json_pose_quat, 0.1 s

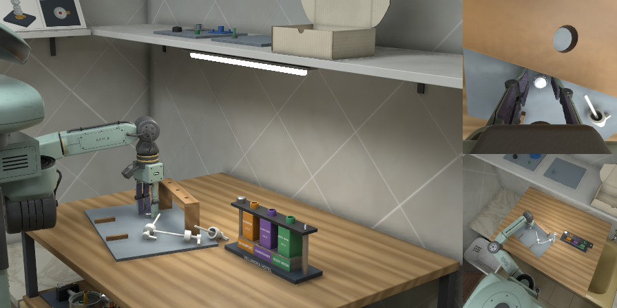R 675 255 32, 0 0 -100, 10 -99 0, 43. Base. Camera -290 -1495 704, 57 79 -24, 81 -59 0
{"arm": {"position": [0.675, 0.255, 0.032], "rotation": [0.000, 0.999, 0.050, -0.002], "gripper": 0.043}, "base": [0.000, 0.000, 0.000]}

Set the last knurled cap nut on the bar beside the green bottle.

{"arm": {"gripper": 0.014}}
